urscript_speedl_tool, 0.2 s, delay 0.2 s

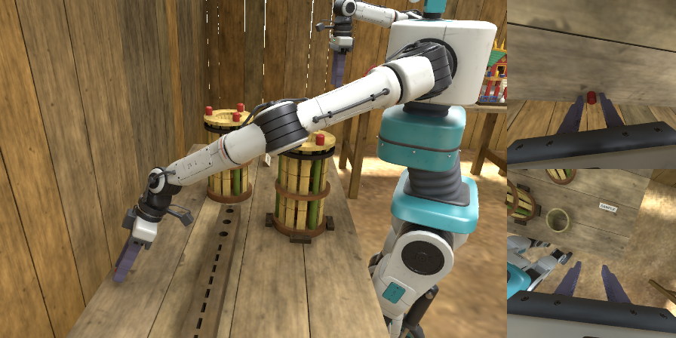R 314 260 1372, 0 100 1, -4 -1 100, 50. L -311 586 698, -47 88 -10, 22 0 -98, 40. Base. Camera 608, 1 41 91, 100 -2 0

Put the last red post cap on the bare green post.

speedl(in_tool([0.000, 0.000, 0.000, 0.00, 0.00, 0.00]), a=5) # right
rq_move(156) # right
speedl(in_tool([0.000, 0.000, 0.000, 0.00, 0.00, 0.00]), a=5) # left
rq_move(232) # left
set_base([0.000, 0.000, 0.00])
